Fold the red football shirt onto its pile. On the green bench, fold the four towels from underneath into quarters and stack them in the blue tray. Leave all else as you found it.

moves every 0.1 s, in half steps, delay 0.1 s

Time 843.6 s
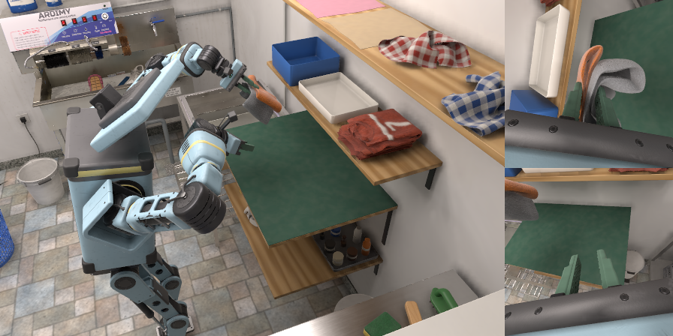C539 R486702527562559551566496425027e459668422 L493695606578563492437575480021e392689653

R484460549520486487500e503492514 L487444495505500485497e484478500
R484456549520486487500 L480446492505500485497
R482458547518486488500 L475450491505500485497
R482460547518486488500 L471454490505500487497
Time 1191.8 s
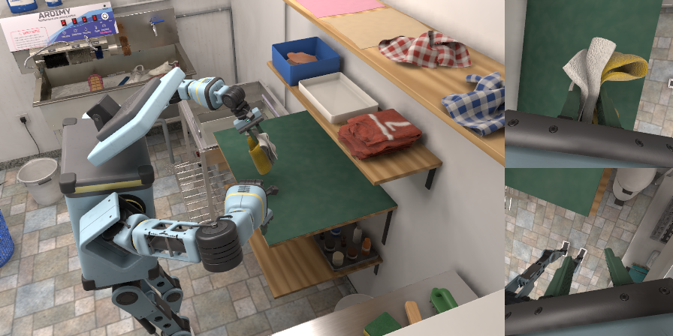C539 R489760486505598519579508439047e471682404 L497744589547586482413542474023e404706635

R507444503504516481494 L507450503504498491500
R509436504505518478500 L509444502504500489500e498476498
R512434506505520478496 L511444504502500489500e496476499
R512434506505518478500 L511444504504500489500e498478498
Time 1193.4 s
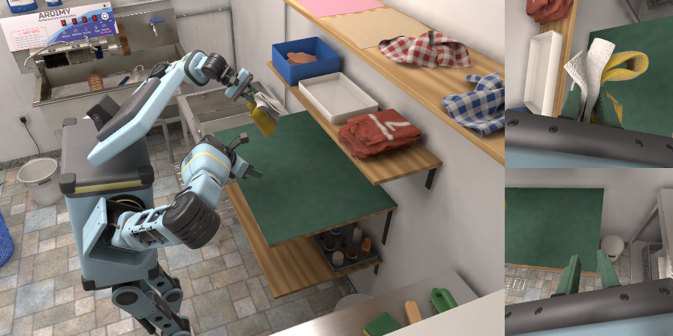C539 R492710501561570538558493419026e458660404 L498696588576564490436574481023e399691635

R483452551521484485500 L488444494505500485497e489480498
R484454549521484485500 L486446493505500485497e487478499
R482454549521484485497 L484448491505500485497
R482456549520484487500 L479454490503500485497
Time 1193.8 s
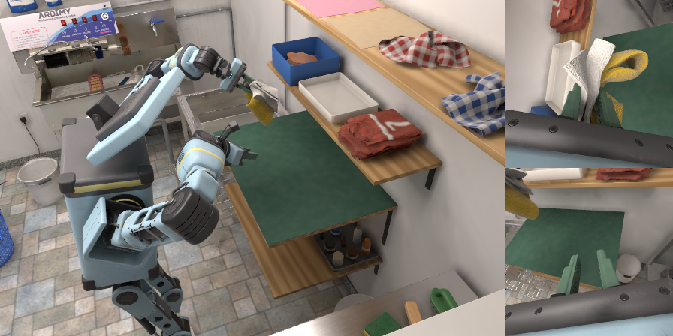C539 R488700513562555555567498426026e457658406 L496684587583556492444581484023e396686635

R483450551519484485497 L475450489503500485497
R482452549519484485500e507498513 L471454488505500485497
R482454547521484485500e508500517 L469456489505500487497
R480452548521484485500e513504513 L466456487503500487497
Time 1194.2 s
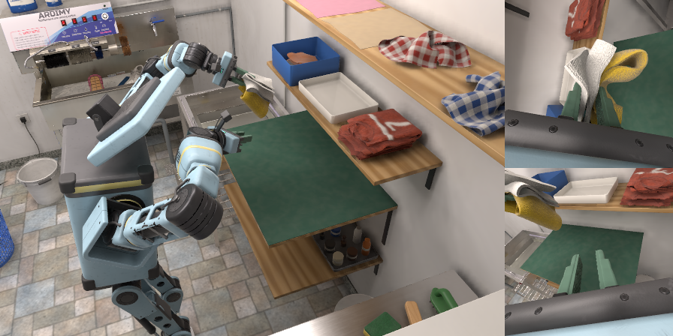C539 R484689523560540569575500434022e459658409 L490674584588547494453587486022e394684636

R482454549519482485500e517506519 L466456487503500487497
R482452549519482485497e517506521 L468454487503500487497
R481454545520484487500e517508523 L470456486505500487497
R484462536516488488500 L475466489504500489497
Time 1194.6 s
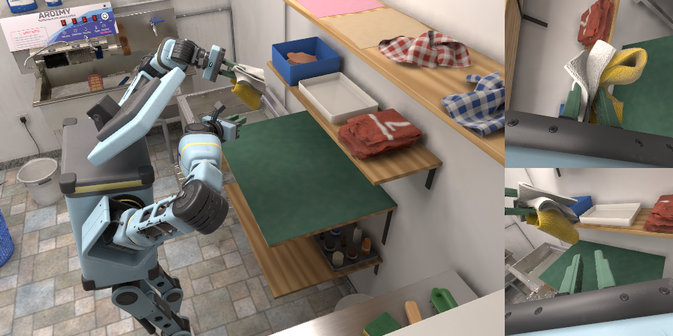C539 R481679534554522581583500445019e462659413 L483664582592539495461591488022e390681636

R487470525512490491500 L480474492502500491497
R493486514 L489486496501500496497
L498496498502500498497
R502500500502500500500 L502500500500500498497
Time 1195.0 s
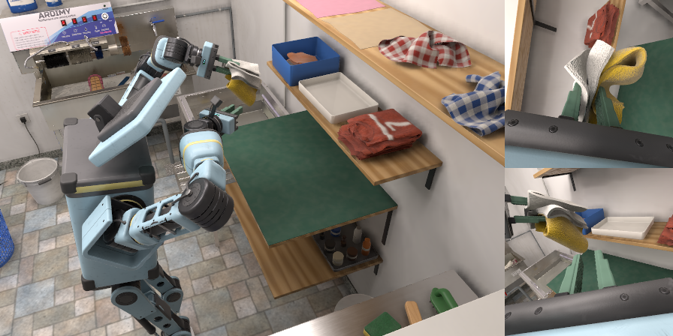C539 R478674539550514585586500449019e465661416 L479660580594535496465593490022e389680636

L502500500500500498497
L500500500500500500497
L500498500500500500497e494494499
L500498500502500498497
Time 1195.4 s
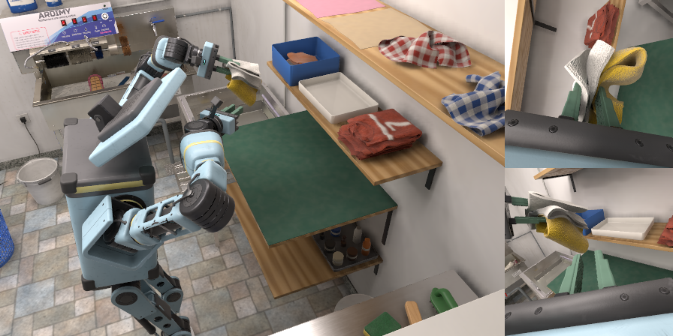C539 R479674539550513586586500449019e465661416 L480660580594535496465593489022e389680636

L500498500502500498497
L500504502500500500497
hold
L500498500500500498497
